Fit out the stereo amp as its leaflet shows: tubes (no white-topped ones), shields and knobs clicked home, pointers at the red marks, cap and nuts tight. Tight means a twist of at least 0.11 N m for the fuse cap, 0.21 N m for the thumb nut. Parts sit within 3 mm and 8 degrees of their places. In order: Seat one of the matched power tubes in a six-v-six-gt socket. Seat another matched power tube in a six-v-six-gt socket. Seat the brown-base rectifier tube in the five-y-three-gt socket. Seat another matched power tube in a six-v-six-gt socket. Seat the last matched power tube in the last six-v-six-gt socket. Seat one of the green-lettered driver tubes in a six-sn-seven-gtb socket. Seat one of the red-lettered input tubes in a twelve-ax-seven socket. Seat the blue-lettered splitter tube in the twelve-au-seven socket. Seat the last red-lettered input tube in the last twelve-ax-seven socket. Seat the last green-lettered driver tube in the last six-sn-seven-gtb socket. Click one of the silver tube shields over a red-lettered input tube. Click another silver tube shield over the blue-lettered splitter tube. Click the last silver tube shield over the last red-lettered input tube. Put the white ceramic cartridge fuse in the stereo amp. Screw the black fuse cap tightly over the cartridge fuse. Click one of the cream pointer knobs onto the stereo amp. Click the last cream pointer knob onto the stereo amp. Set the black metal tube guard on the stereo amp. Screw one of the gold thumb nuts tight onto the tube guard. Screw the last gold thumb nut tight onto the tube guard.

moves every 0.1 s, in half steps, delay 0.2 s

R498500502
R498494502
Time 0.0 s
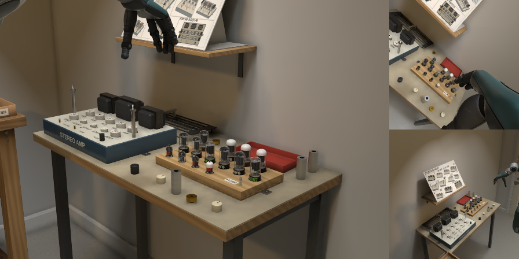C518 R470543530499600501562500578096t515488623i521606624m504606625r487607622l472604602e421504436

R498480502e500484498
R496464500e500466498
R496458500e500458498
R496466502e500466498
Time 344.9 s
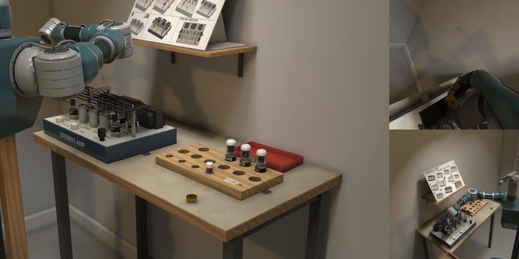C518 R390598687512599497522500598017t511532623i525564624m506562624r490543556l478541551e441548607

R496500502500512500500
R496500502500522500500
R496500502500528500500
R496500502500526498500
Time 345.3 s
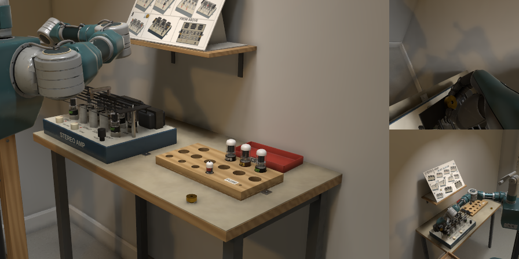C518 R391598687511599496529500596017t514531624i523565625m506562624r490543556l478541551e440548608

R496500502500516498500
hold
hold
R496500502500512500500
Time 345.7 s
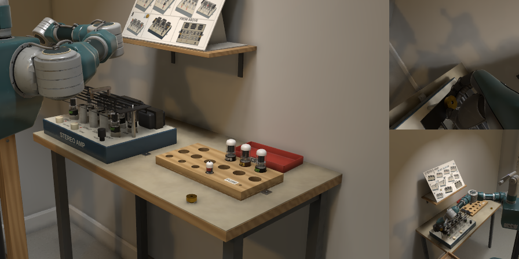C518 R390598687511599495543500590017t513531624i523564625m506562624r490543556l478541551e435548609

R496500502498524500500
R496500502498528500500t513538481i498483494m499485493
R496500502500526500500
R496500500500516500500
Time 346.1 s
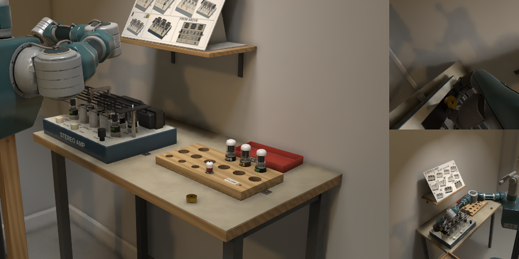C518 R390597687511599493551500586017t512531624i523564625m506562624r490543556l478541551e432549609

R496500500500508500500t517538481
hold
hold
R496500502500512500500
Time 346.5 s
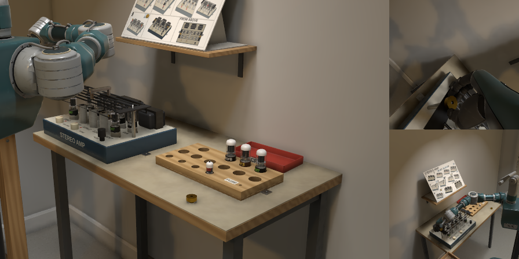C518 R390597687510599492560500580016t510532623i524564625m505562624r490543556l478541551e429549609

R496500502500522500500
R496500502500518500500
Rt517538480i497482493m501488494
hold
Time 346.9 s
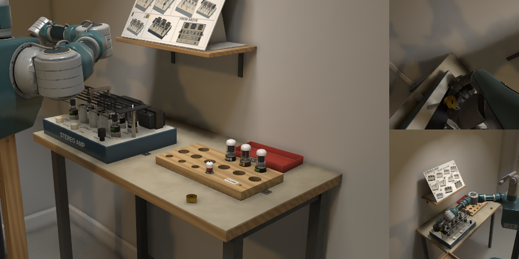C518 R391597687509599492566500575015t511532623i524564625m504559624r490543556l478541551e426549609

hold
R496502504500514500500
R496502504498524500500
R496502504498518500500t519538480i496482493
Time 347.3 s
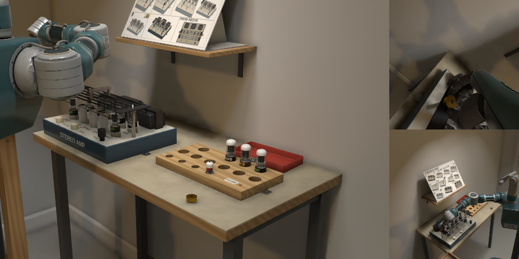C518 R391597687509599492569500573015t511532623i525564625m505559624r490543556l478541551e425549610

R496502502500508500500
hold
hold
R498500500500500500500
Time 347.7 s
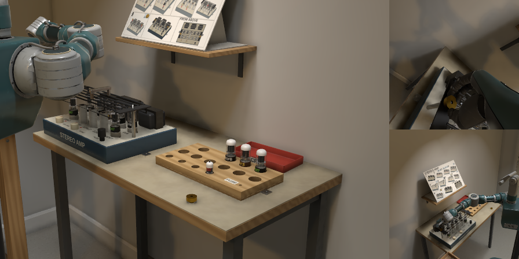C518 R391597687508599491575500566014t510532623i525564624m505559624r490543556l478541551e421550610

hold
Ri495481492m500489494
hold
hold
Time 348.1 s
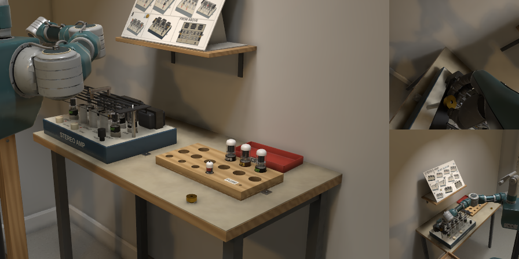C518 R391597687508599491575500567014t510533623i525564624m505559624r490543556l478541551e422550610

R498500498500500500500
Ri499481493m500494497
R493500507m500497500
Ri499480493m500500501
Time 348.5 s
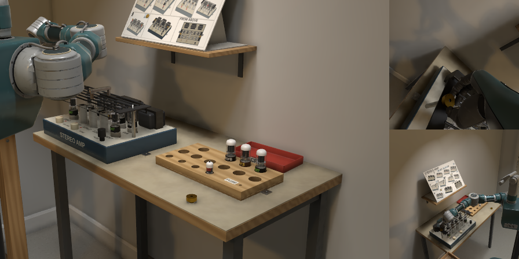C518 R391597686508599491574500567011t515534623i521565624m505553620r490543556l478541551e423550610

Rt504530486i500484495m500495497
Rt502515495i501492498m500497498
R493500509500502500500t501500500i500500499m500500499
Rt503498500i499501500m500502500
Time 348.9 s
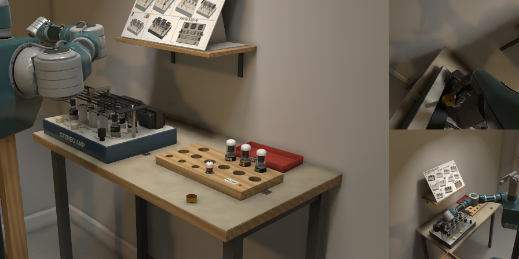C518 R391597686508599491575500567010t513535623i522566625m505553621r490543556l478541551e422550610

Rt503499500i499502500m500502500
R492498503502500500500t504500499i500503500m500503500
Rt503498500i500505501m500505501
Rt504489500i501511501m501516502r500500503l500499501
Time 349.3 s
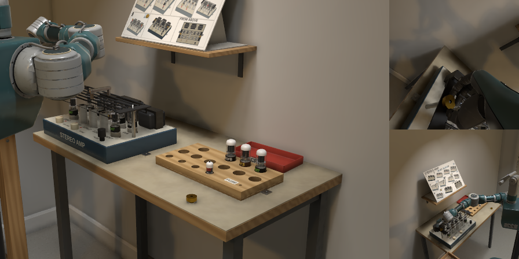C518 R391597686508599490575500566015t512530623i521566624m505554621r490543556l478541551e421550610

Rt504488501i502512501m502519503r500499504l501498505
Ri503512501m502519503r500498507l500499504
Rt500497500i503509500m501506501l500499503
Rt499501500i502507500m500499501r500501503l500500502
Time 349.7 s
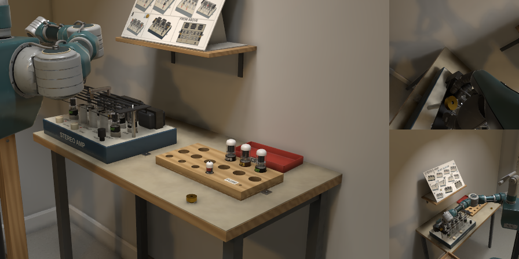C518 R390597687508599491575500566042t516519624i522578625m506574624r490542560l479540554e421550610

Rm500496500r500500502
R505482492500498502500r500500502l501500502
R511458485502496502500i500501500
R531448466504494502500i499496500r500499501l500500502
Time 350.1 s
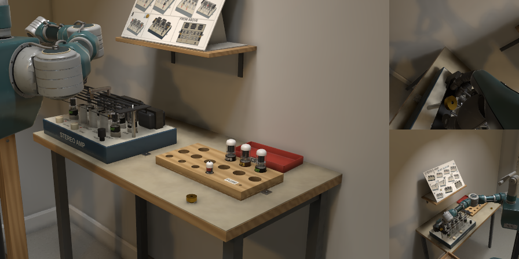C518 R390597687508599491575500566047t515518624i525585625m507576625r490541564l478540557e421550610

R549456444504488504500i499493500
R564466429505484506500i499493500l500500501e635480471
R571476420505482506500i500494500
R571484416505480506500i500496500
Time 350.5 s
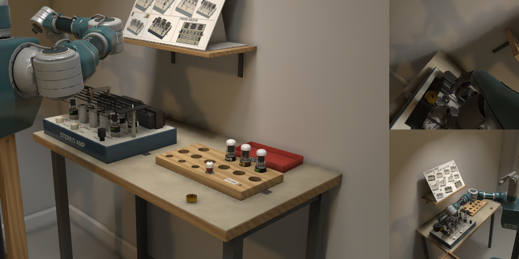C518 R398588679506600494570500571045t515518624i524580625m507575625r490540566l478540559e436545608

R569490416505480506500i500497500
R571496416503480506500e616508430
R571500416503482508500e611510419
R569500416503482508500e604512410
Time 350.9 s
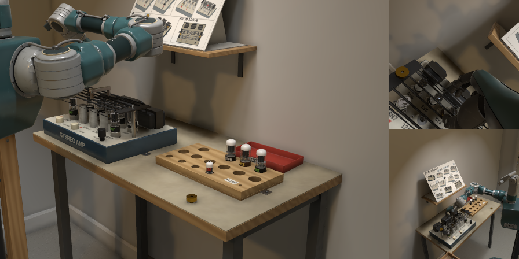C518 R413585662502600500559499580042t515518624i524575625m507575625r490540566l478539559e465544598

R568504413503480506500
R567508415501480506500
R567510415501482506500
R565512415502482504500
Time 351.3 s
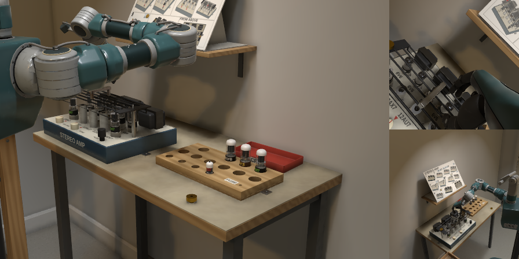C518 R429586644496600503547500588042t515518624i524575625m507575625r490540566l478539559e488547579

R563514415502482504500
R563518415502484504500e549518354
R563520415502484504500e533512346
R559522415500484504500
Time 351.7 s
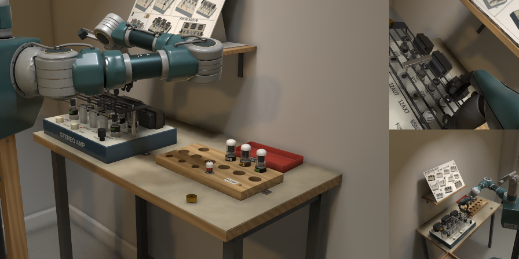C518 R444589626492600503535500594042t515518624i524575625m507575625r490540566l478539559e503552553

R559522415500484504500
R558524413500484502500
R556526412500486502500
R554528412500486500500
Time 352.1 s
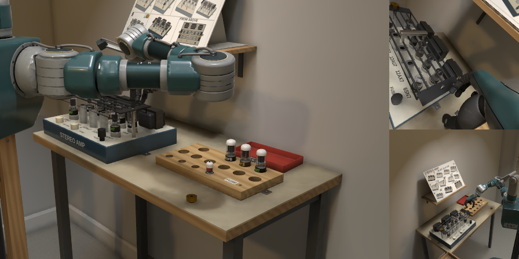C518 R456593610489599503525500597042t515518624i524575625m507575625r490540566l478539559e507555520

R552528412500486498500
R548530410498488498500e437492372
R546532410498488498500
R546532410498490496500
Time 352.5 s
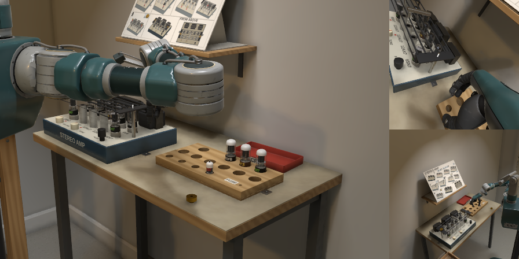C518 R470600589488599502513500599042t515518624i524575625m507575625r490540566l478539559e499554488

R544534407499490494500
R542536407499490494500
R542538409499490494500e420496429
R540538409499492494500
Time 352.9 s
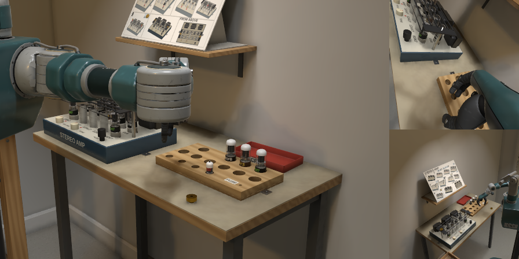C518 R479606572490600501507500600042t515518624i524575625m507575625r490540566l478539559e483551465

R538538409499492492500
R534542411499492492500
R533546415499492492500
R528548430499494492500
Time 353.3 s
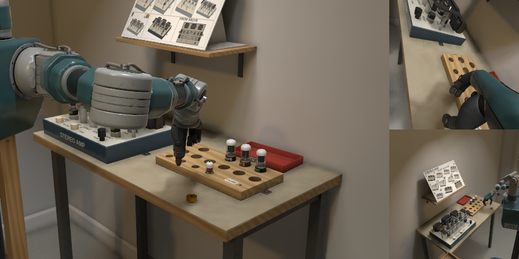C518 R488615552495600500501500600042t515518624i524575625m507575625r490540566l478539559e466550452

R518544453499496494500
R508532475
R503516490
Re498510498
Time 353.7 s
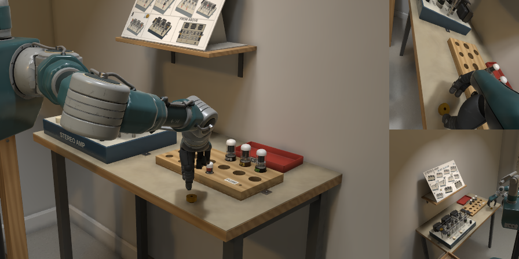C518 R495626536500600500496500600042t515518624i524575625m507575625r490540566l478539559e456552447

hold
hold
hold
hold
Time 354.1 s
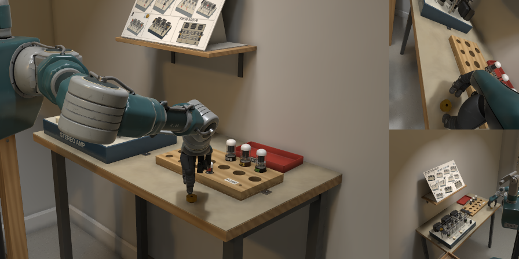C518 R495627536500600500496500600042t515518624i524575625m507575625r490540566l478539559e456554446

R498498504
R499498506
R499498506
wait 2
R504520504500498500500
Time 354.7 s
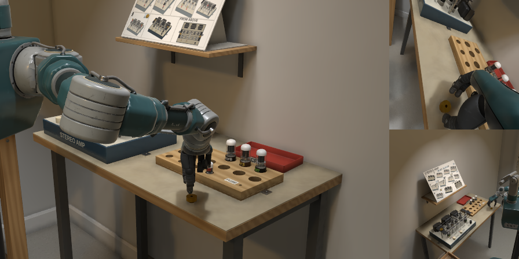C518 R495627536500600500496500600042t515518624i524575625m507575625r490540566l478539559e456554447

R508540505
R508544505500498500500
R504536504
R500520502
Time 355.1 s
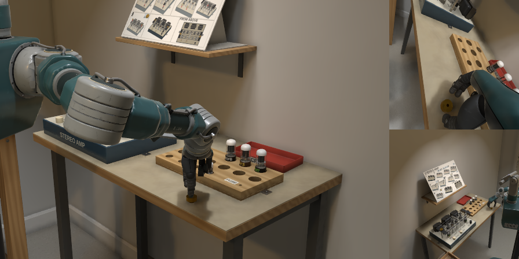C518 R496631537500600500495500600042t515518624i524575625m507575625r490540566l478539559e459555448

R498506502
hold
hold
Rt500504500i500495500m500495500
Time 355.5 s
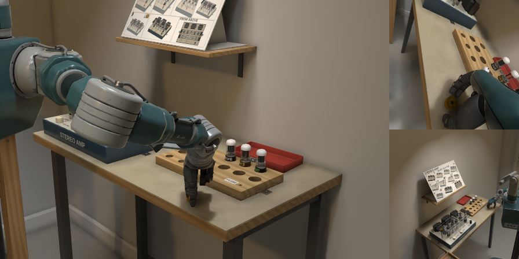C518 R497636537500600500495500600042t515518624i524575625m507575625r490540566l478539559e461556449

hold
Rt500504500i500495500m500495500
Rt500504500i500495500m500495500
Rt500504500i500495500m500495500
Rt500504500i500495500m500495500
